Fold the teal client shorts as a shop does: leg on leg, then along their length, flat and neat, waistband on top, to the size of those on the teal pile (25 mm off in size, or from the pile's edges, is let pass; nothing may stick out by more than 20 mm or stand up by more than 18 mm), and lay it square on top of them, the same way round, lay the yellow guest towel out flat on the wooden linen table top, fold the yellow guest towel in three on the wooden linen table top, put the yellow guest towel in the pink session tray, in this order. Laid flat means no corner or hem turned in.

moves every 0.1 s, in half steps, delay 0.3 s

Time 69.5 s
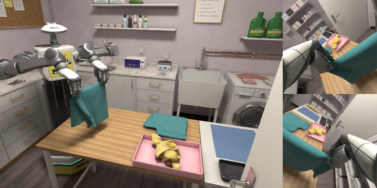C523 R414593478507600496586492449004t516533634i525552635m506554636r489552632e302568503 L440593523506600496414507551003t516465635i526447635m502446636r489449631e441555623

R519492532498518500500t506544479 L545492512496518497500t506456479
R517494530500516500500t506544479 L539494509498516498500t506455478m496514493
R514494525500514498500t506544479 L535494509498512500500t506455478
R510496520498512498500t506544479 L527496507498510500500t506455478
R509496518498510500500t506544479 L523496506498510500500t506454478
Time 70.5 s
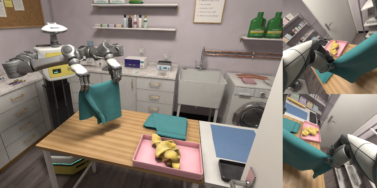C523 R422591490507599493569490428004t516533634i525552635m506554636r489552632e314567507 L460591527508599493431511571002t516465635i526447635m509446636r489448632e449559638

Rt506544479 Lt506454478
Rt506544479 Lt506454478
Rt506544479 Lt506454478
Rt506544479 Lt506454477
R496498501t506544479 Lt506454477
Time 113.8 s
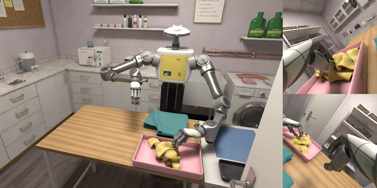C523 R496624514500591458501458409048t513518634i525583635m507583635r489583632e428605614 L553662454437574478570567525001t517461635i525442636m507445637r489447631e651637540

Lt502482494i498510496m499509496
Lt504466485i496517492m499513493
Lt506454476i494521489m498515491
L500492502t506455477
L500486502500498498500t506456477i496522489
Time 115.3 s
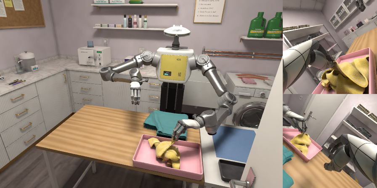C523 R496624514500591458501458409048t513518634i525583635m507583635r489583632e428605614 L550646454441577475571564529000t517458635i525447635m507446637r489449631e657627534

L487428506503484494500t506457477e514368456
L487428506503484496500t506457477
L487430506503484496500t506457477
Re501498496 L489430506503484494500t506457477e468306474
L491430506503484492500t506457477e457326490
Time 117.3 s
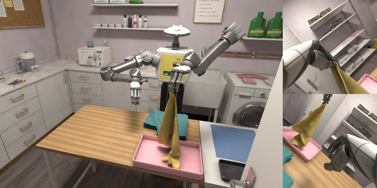C523 R496624514500591458501458409048t513518634i525583635m507583635r489583632e428605614 L541573456473586456545551573000t517458635i525447635m507446637r489449631e641512535

L500468502500492498500t506458477e489494502
L502476502500494500500t506458477e492498501
L501484504500496500500t506458477e494500499
Lt506458477
Lt506458477
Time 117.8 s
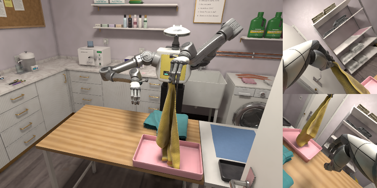C523 R496624514500591458501458409048t513518634i525583635m507583635r489583632e428605614 L541565456478587455540550577000t517458635i525447635m507446637r489449631e639508537

Lt506458477
Lt506458477
Lt506458477
Lt506458477
L504498501t506458477
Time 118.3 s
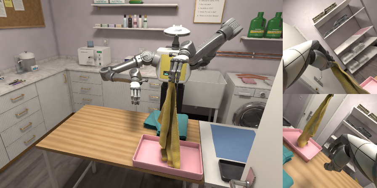C523 R496624514500591458501458409048t513518634i525583635m507583635r489583632e428605614 L540564456478587455539550578000t517458635i525447635m507446637r489449631e639508538

Lt506458477
Lt506458477
L504498503t506458477
Lt506458477
Lt506458477
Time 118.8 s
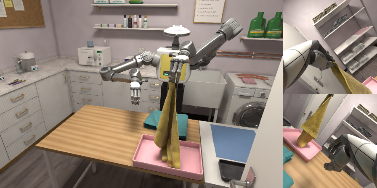C523 R496624514500591458501458409048t513518634i525583635m507583635r489583632e428605614 L541564456478587455539550578000t517458635i525447635m507446637r489449631e639508538

Lt506458477
Lt506458477
Lt506458477
Lt506458477
Lt506458477
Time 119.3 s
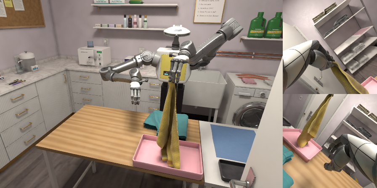C523 R496624514500591458501458409048t513518634i525583635m507583635r489583632e428605614 L541564456478587455539550578000t517458635i525447635m507446637r489449631e639508538

Lt506458477
Lt506458477
Lt506458477
Lt506458477
R502494502 L504494503t506458477
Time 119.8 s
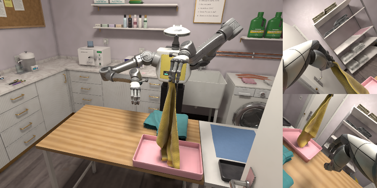C523 R496624514500591458501458409048t513518634i525583635m507583635r489583632e428605614 L541564456478587455539550578000t517458635i525447635m507446637r489449631e639508538

R502486502e500490498 L504486503t506458477e496492497
R502474502e502478498 L504474503t506458477e497478495
R504462501e502464498 L504460503t506458477e495466495
R504452503e501456496 L504452503t506458477e494460497
R504444503e499452494 L504444503t506458477e494456501
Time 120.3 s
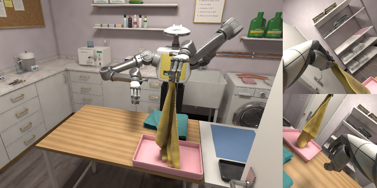C523 R496622514500591458501458409048t513518634i525583635m507583635r489583632e428604614 L541562456478587455539550578000t517458635i525447635m507446637r489449631e639507538

R502448502e501454496 L502448502t506458477e494458499
R502452500e501456496 L502450502t506458477e494458497
R502454500e501456496 L504454503t506458477e494460497
R504456501e501460496 L504456503t506458477e496462497
R504458503e500462498 L504458503t506458477e497464495
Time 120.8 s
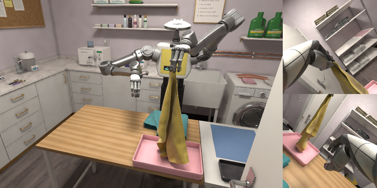C523 R496609514500591458501458409048t513518634i525583635m507583635r489583632e428590614 L541548456478587455539550578000t517458635i525447635m507446637r489449631e639494538

R504456503e500460498 L504456501t506458477e495462495
R502454502e500458498 L504454501t506458477e494460497
R502458502e502460498 L504458503t506458477e495462495
R502456502e500458498 L503456505t506458477e495462495
R504456501e501460496 L504456503t506458477e495462495
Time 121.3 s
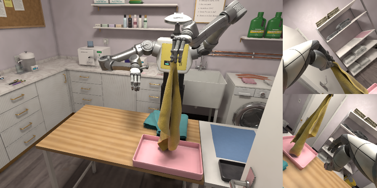C523 R496597514500591458501458409048t513518634i525583635m507583635r489583632e428579614 L541537456478587455539550578000t517458635i525447635m507446637r489449631e639482538

R504456501e501460496 L504456503t506458477e494462497
R504458503e500462498 L504458503t506458477e495464495
R502456502e500460498 L502456502t506458477e494462497
R502458502e500460498 L504456503t506458477e495462495
R502464502e502464498 L504464503t506458477e495466493
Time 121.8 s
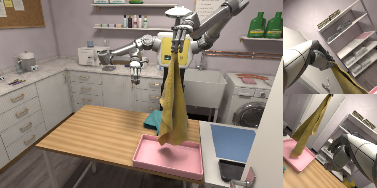C523 R496586514500591458501458409048t513518634i525583635m507583635r489583632e428568614 L541526456478587455539550578000t517458635i525447635m507446637r489449631e639471538

R504476503e504474501 L504476503t506458477e496474491
R504488501 Lt506458477
Lt506458477
Lt506458477
Lt506458477
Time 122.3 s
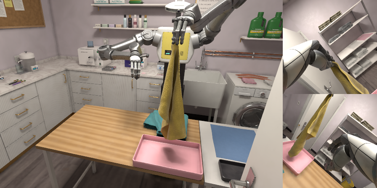C523 R496579514501591458501458409048t513518634i525583635m507583635r489583632e428560614 L541519456478587455539550578000t517458635i525447635m507446637r489449631e639464538

Lt506458477
Lt506458477
Lt506458477
L504496503t506458477
Lt506458477
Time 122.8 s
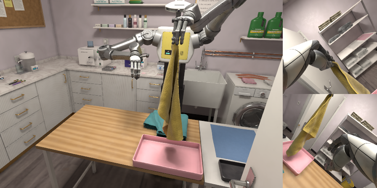C523 R496579514500591458501458409048t513518634i525583635m507583635r489583632e428560614 L541519456478587455539550578000t517458635i525447635m507446637r489449631e639463538

Lt506458477
Lt506458477
Lt506458477
Lt506458477
Lt506458477
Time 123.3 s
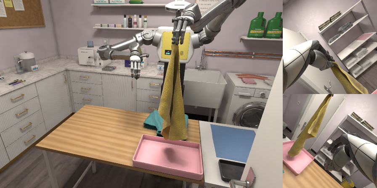C523 R496579514500591458501458409048t513518634i525583635m507583635r489583632e428560614 L541519456478587455539550578000t517458635i525447635m507446637r489449631e639463538

Lt506458477
Lt506458477
Lt506458477
Lt506458477
Lt506458477
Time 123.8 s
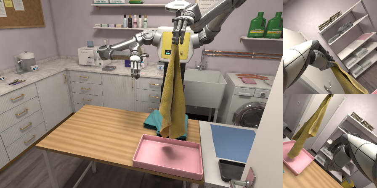C523 R496579514500591458501458409048t513518634i525583635m507583635r489583632e428560614 L541519456478587455539550578000t517458635i525447635m507446637r489449631e639463538

Lt506458477
Lt506458477
Lt506458477
Lt506458477
Lt506458477
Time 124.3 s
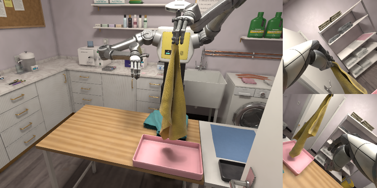C523 R496579514500591458501458409048t513518634i525583635m507583635r489583632e428560614 L541519456478587455539550578000t517458635i525447635m507446637r489449631e639463538

Lt506458477
Lt506458477
Lt506458477
Lt506458477
Lt506458477
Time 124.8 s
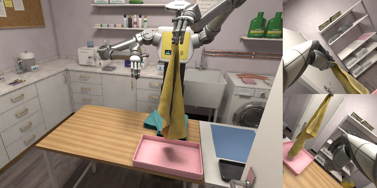C523 R496579514500591458501458409048t513518634i525583635m507583635r489583632e428560614 L541519456478587455539550578000t517458635i525447635m507446637r489449631e639463538

Lt506458477
Lt506458477
Lt506458477
Lt506458477
Lt506458477
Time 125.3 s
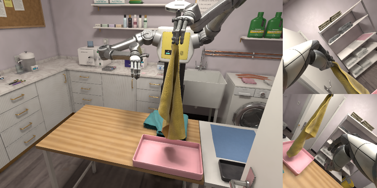C523 R496579514500591458501458409048t513518634i525583635m507583635r489583632e428560614 L541519456478587455539550578000t517458635i525447635m507446637r489449631e639463538

Lt506458477
Lt506458477
Lt506458477
Lt506458477
Lt506458477
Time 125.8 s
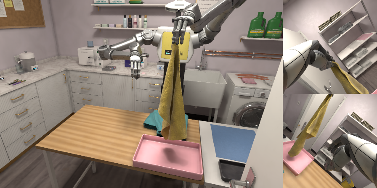C523 R496579514500591458501458409048t513518634i525583635m507583635r489583632e428560614 L541519456478587455539550578000t517458635i525447635m507446637r489449631e639463538

Lt506458477
Lt506458477
Lt506458477
Lt506458477
Lt506458477
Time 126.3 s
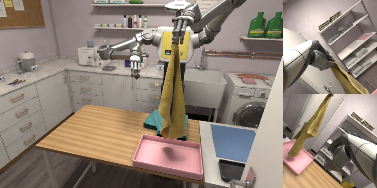C523 R496579514500591458501458409048t513518634i525583635m507583635r489583632e428560614 L541519456478587455539550578000t517458635i525447635m507446637r489449631e639463538

Lt506458477
Lt506458477 B500496500
Lt506458477 B499490500
R499498504 Lt506458477 B498482500
Lt506458477 B498473500
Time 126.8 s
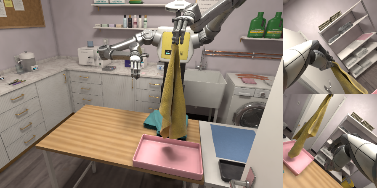C523 R496579514500591458501458409048t513518634i525583635m507583635r489583632e428560614 L541519456478587455539550578000t517458635i525447635m507446637r489449631e639463538

Lt506458477 B497465500
Lt506458477 B496458500
Lt506458477 B496453499
Lt506458477 B496447499
Lt506458477 B495442499
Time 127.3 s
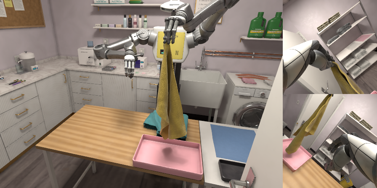C523 R482579519500591458501458409048t513518634i525583635m507583635r489583632e414560620 L526519461478587455539550578000t517458635i525447635m507446637r489449631e624463543

Lt506458477 B494438500
Lt506458477 B494436500
Lt506458477 B494434499
Lt506458477 B494433499
Lt506458477 B494433500
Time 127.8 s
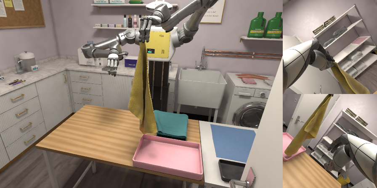C523 R456579528500591458501458409048t513518634i525583635m507583635r489583632e391560628 L500519470478587455539550578000t517458635i525447635m507446637r489449631e601463551

Lt506458477 B494434500
Lt506458477 B495437499
Lt506458477 B495440499
Lt506458477 B495444499
Lt506458477 B495449500
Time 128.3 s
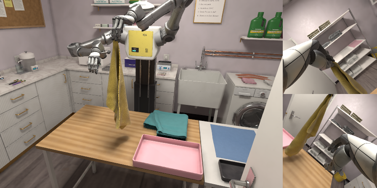C523 R422579540500591458500458409048t513518634i525583635m507583635r489583632e358560640 L466519482478587455539550578000t517458635i525447635m507446637r489449631e568463563

Lt506458477 B496456500
Lt506458477 B497462500
Lt506458477 B498469499
Lt506458477 B498476500
Lt506458477 B498485500
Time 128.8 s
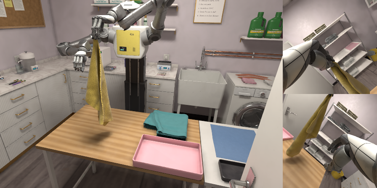C523 R396579550500591458500458409048t513518634i525583635m507583635r489583632e331560650 L440519492478587455539550577000t517458635i525447635m507446637r489449631e541463572

Lt506458477 B499493500
Lt506458477
Lt506458477
Lt506458477
Lt506458477
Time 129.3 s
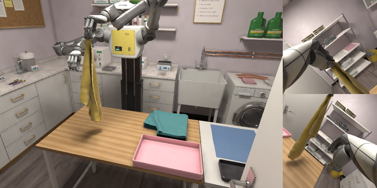C523 R387579553500591458500458409048t513518634i525583635m507583635r489583632e321560653 L431519495478587455539550577000t517458635i525447635m507446637r489449631e531463576

Lt506458477
Lt506458477
Lt506458477
Lt506458477
Lt506458477
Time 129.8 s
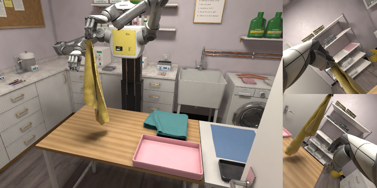C523 R388579553500591458500458409048t513518634i525583635m507583635r489583632e321560654 L431519495478587455539550577000t517458635i525447635m507446637r489449631e531463576

Lt506458477
Lt506458477
Lt506458477
Lt506458477
Lt506458477
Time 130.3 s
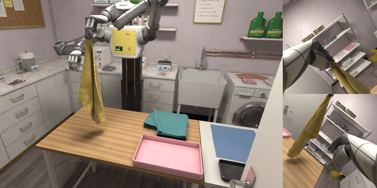C523 R388579553500591458500458409048t513518634i525583635m507583635r489583632e321560654 L432519494478587456539550577000t517458635i525447635m507446637r489449631e531463576

Lt506458477
Lt506458477
Lt506458477
Lt506458477
Lt506458477
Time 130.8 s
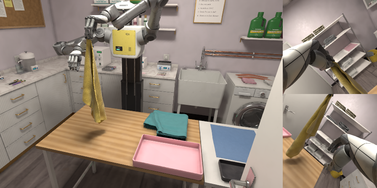C523 R388579553500591458500458409048t513518634i525583635m507583635r489583632e321560654 L432519495478587455539550577000t517458635i525447635m507446637r489449631e531463576

Lt506458477
Lt506458477
Lt506458477
Lt506458477
Lt506458477
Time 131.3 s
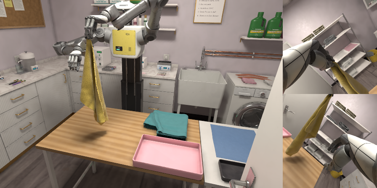C523 R388579553500591458500458409048t513518634i525583635m507583635r489583632e321560654 L432519495478587455539550577000t517458635i525447635m507446637r489449631e531463576

Lt506458477
Lt506458477
Lt506458477
Lt506458477
Lt506458477
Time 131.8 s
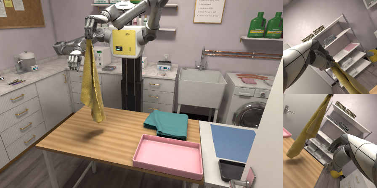C523 R388579553500591458500458409048t513518634i525583635m507583635r489583632e321560654 L432519495478587455539550577000t517458635i525447635m507446637r489449631e531463576

Lt506458477
Lt506458477
Lt506458477
Lt506458477
Lt506458477
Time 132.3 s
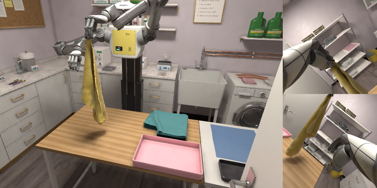C523 R388579553500591458500458409048t513518634i525583635m507583635r489583632e321560654 L432519495478587455539550577000t517458635i525447635m507446637r489449631e531463576

Lt506458477
Lt506458477
Lt506458477
Lt506458477
Lt506458477
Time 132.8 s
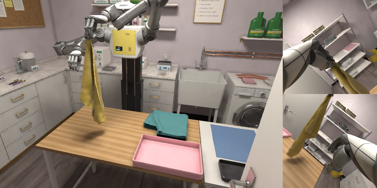C523 R388579553500591458500458409048t513518634i525583635m507583635r489583632e321560654 L432519495478587455539550577000t517458635i525447635m507446637r489449631e531463576

Lt506458477
Lt506458477
Lt506458477
Lt506458477
Lt506458477
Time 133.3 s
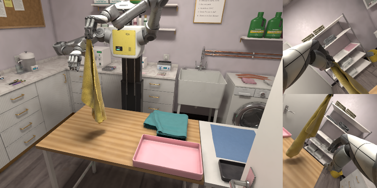C523 R388579553500591458500458409048t513518634i525583635m507583635r489583632e321560654 L432519495478587455539550577000t517458635i525447635m507446637r489449631e531463576

Lt506458477
Lt506458477
Lt506458477
Lt506458477
Lt506458477
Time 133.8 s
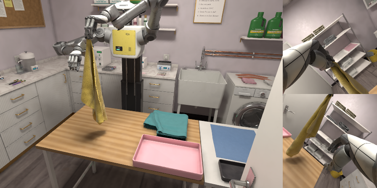C523 R388579553500591458500458409048t513518634i525583635m507583635r489583632e321560654 L432519495478587455539550577000t517458635i525447635m507446637r489449631e531463576

Lt506458477
Lt506458477
Lt506458477
Lt506458477
Lt506458477
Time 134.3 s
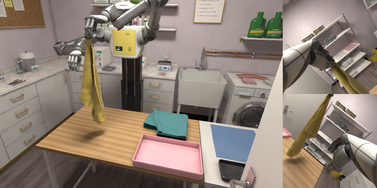C523 R388579553500591458500458409048t513518634i525583635m507583635r489583632e321560654 L432519495478587455539550577000t517458635i525447635m507446637r489449631e531463576

Lt506458477
Lt506458477
Lt506458477
Lt506458477
Lt506458477
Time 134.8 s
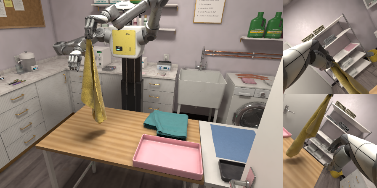C523 R388579553500591458500458409048t513518634i525583635m507583635r489583632e321560654 L432519495478587455539550577000t517458635i525447635m507446637r489449631e531463576

Rr500499500 Lt506458477
Rr500498500 Lt506458477
R506498501498502498500t500507500i500497500m500498500 Lt506458477
R509500498495504493500t500501500i500499500m500499500 Lt506458477
R511500496494506491500t500504500i500498500m500499500 Lt506458477
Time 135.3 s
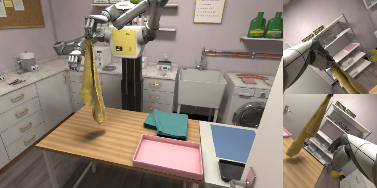C523 R388579553500591458500458409048t513518634i525583635m507583635r489582632e321560654 L432519495478587455539550577000t517458635i525447635m507446637r489449631e531463576

R513500496494506489500t501512498i499493499m500496499 Lt506458477
R515502495492508486500t500501500i500499500m499500500 Lt506458477
R518502493490510486500t500507499i500496500m500497500 Lt506458477
R520502491489510484500t499493501i501503501m500501501 Lt506458477
R522504490488512479500 Lt506458477
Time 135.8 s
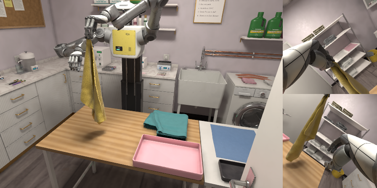C523 R390579551505589454493454411035t515527633i524577635m507580635r489581632e322564654 L432519495478587456539550577000t517458635i525447635m507446637r489449631e531463576

R522504490486514477500 Lt506458477
R524504490484514477500i500501500 Lt506458477
R525506488484514479500e542562495 Lt506458477
R525506486486514479500 Lt506458477
R527506489486514477500 Lt506458477
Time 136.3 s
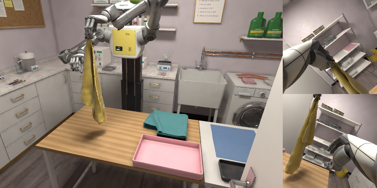C523 R396580548516580442473448419042t514522634i525580636m507580635r489581632e331582653 L432519495478587456539550577000t517458635i525447635m507446637r489449631e531463576

R527506489486514475500 Lt506458477
R525506488484514477500 Lt506458477
R525506488484514477500 Lt506458477
R527506489486514477500e560550497 Lt506458477
R527506489486514477500e560546495 Lt506458477
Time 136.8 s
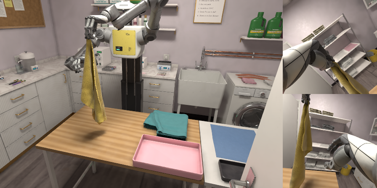C523 R402582544523569432453446430042t514521634i525580635m507581635r489581632e341594652 L432519495478587456539550577000t517458635i525447635m507446637r489449631e531463576

R527506487484514477500e564544496 Lt506458477
R527506487484514477500 Lt506458477
R525504488486514477500 Lt506458477
R525506488486516477500 Lt506458477
R527506489486514477500 Lt506458477
